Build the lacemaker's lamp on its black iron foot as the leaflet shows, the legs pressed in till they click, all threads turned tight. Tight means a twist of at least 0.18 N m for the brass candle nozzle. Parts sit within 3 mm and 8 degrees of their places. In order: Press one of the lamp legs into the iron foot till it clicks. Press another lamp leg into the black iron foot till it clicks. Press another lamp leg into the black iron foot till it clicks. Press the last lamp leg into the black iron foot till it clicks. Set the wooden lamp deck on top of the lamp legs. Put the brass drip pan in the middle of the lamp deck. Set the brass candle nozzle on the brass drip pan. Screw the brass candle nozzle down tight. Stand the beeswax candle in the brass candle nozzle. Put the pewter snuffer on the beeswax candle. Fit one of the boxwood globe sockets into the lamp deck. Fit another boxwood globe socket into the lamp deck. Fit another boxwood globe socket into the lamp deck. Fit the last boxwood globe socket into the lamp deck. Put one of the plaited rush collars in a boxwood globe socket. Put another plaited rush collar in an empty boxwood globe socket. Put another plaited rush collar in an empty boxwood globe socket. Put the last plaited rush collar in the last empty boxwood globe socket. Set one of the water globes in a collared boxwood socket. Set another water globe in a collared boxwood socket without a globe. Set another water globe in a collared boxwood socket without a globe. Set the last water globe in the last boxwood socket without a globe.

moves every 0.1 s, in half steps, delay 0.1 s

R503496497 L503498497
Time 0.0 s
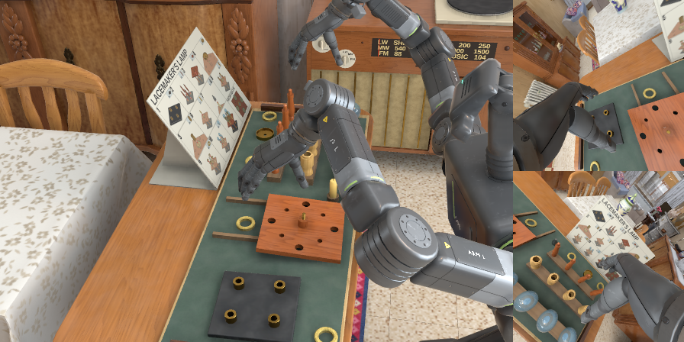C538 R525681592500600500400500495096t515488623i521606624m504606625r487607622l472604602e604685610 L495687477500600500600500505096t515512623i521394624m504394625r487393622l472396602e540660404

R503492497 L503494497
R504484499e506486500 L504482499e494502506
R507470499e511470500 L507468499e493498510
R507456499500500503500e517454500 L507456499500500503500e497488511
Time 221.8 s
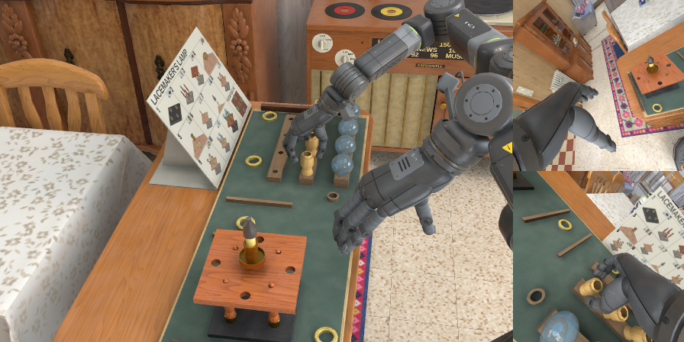C538 R516725550501600500400501495045t515517624i524577626m506576625r490540566l478539559e604655592 L532638391500600500600500505096t515512623i521394624m504394625r487393622l472396602e586631331

hold
hold
hold
Rt500505500i500494499m500496500
R500498497
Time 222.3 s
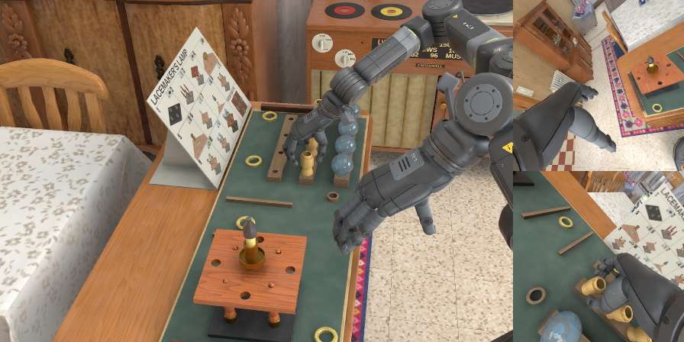C538 R516727551500600500400500495043t515518624i524575625m506576625r490540566l478539559e604655592 L532638391500600500600500505096t515512623i521394624m504394625r487393622l472396602e586631331

Ri500495500m500496500
Rt500504500i500496500m500496500
R501498499i500496500m500496500
Rt500503500i500495500m500496500
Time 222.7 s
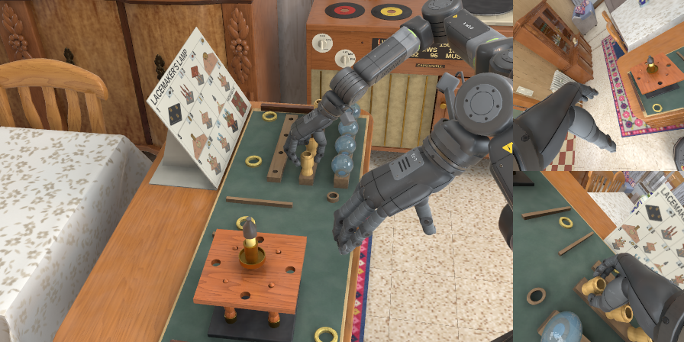C538 R516727550500600500400500495032t515523624i524569625m506570625r490540566l478539559e603655592 L532638391500600500600500505096t515512623i521394624m504394625r487393622l472396602e586631331

Rt500504500i500496500m500496500
Ri500501500m501496500
Rt500499500m501496500
Rt500501500i499499500m501500500
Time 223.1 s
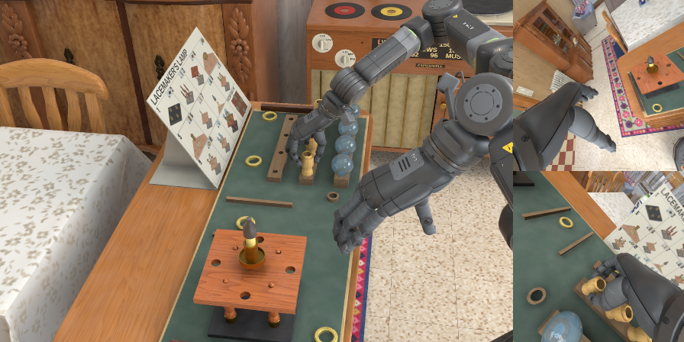C538 R516727550500600500400500495029t515524625i524568625m507567625r490540566l478539559e604655592 L532638391500600500600500505096t515512623i521394624m504394625r487393622l472396602e586631331

Rt500507499i499496500m500498499r500500499
Rt500511498i499494499m499497499r500500497l501500497
Rt500509498i500496499m499497499
Rt501509498i500495499m499496499r500500497
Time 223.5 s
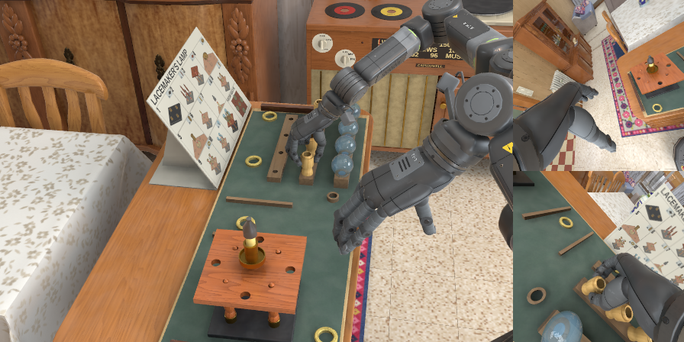C538 R516727550500600500400500495026t515525624i524567625m506566625r490540563l479540557e604655592 L532638391500600500600500505096t515512623i521394624m504394625r487393622l472396602e586631331

Rr500500497l501500498
Rl500500498
Rr500500497l500500498
Rr500500497l500500498
hold
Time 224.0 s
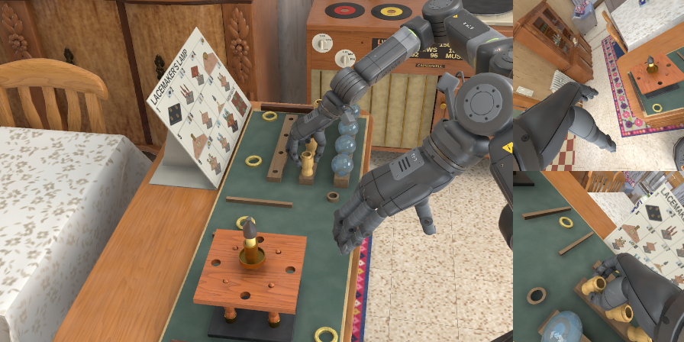C538 R516727550500600500400500495026t515526624i524567626m506566625r490540560l479540554e604655592 L532638391500600500600500505096t515512623i521394624m504394625r487393622l472396602e586631331

Rr500501498l500501498
hold
hold
Rt502508498i499494498r500501499l500501499
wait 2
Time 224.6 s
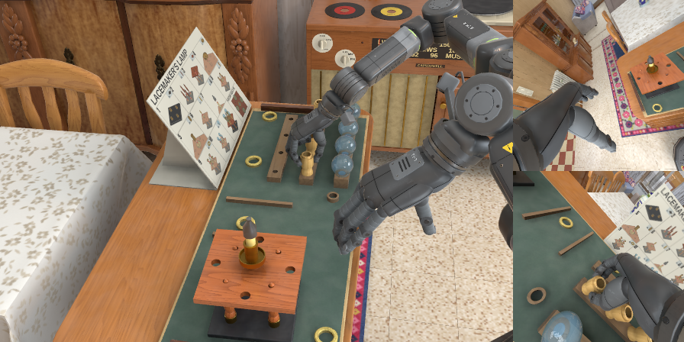C538 R516727550500600500400500495026t515526624i524567625m506566625r490541557l478541552e604655592 L532638391500600500600500505096t515512623i521394624m504394625r487393622l472396602e586631331

R501478499m500498499r499501499
R500454497
R499424493
R496412482500498500500
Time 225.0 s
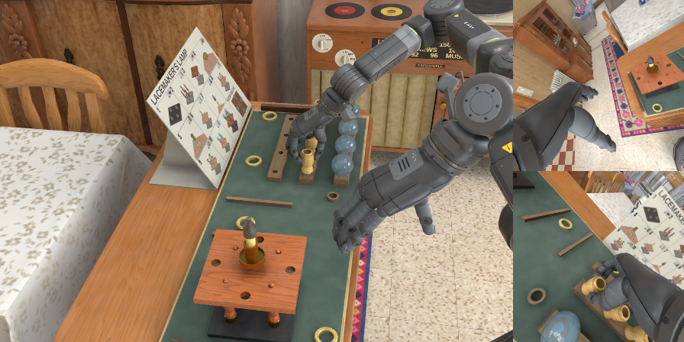C538 R516722550500600500400500496026t516525624i524567625m506565625r490542556l478541551e605654593 L532638391500600500600500505096t515512623i521394624m504394625r487393622l472396602e586631331

R487412450499492501500
R476422419500484500500
R469436398500480500500e424484483 Le499500501
R466442392500478500500e415480474
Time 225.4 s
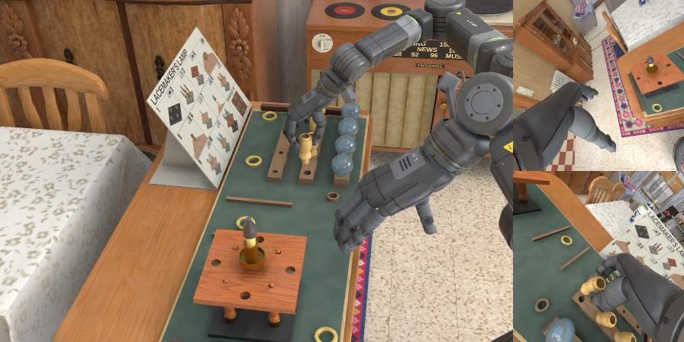C538 R513705540500600500401500489026t516525624i524567625m506566625r490542556l478541551e597653591 L533638391500600500600500505096t515512623i521394624m504394625r487393622l472396602e586631331

R468444391500480500500e412478469
R469446390500480500500e412474463
R468444391499480501500e411476456
R468444391499480501500e415474452
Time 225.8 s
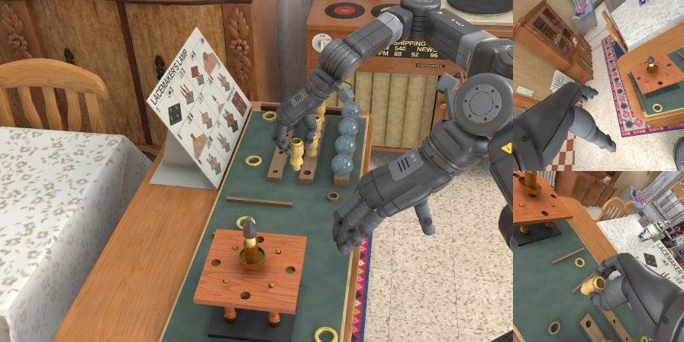C538 R506695519500600500403500475026t516525624i524567625m506566625r490542556l478541551e580648584 L532639391500600500600500505096t515512623i521394624m504394625r487393622l472396602e586631331

R469446390497480500500e417474445
R468446391499480501500e420468436
R469446392500480500500
R469444392500480500500
